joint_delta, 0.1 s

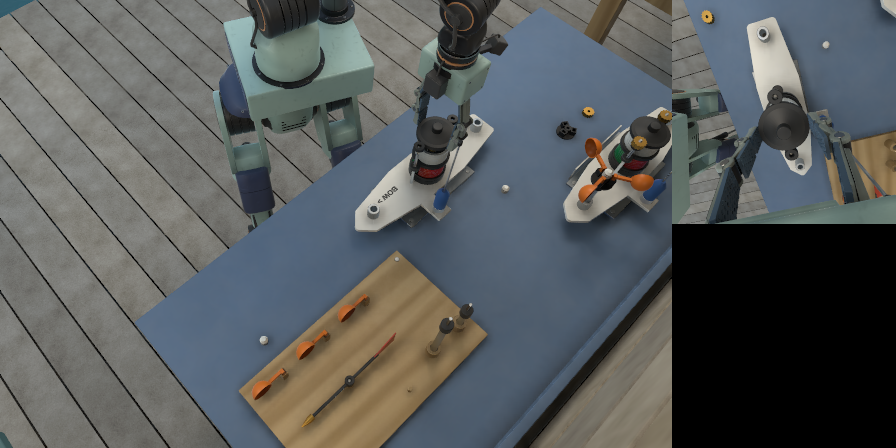R joints -11 3 26 125 -1 52 -77, 307 209 192, -1 1 -100, 91 42 -1, 71. Torso joints 378. Base. Camera 852 -168 1004, -45 15 -88, 31 95 0

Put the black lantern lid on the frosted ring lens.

R499505500505496489504491 B500500500
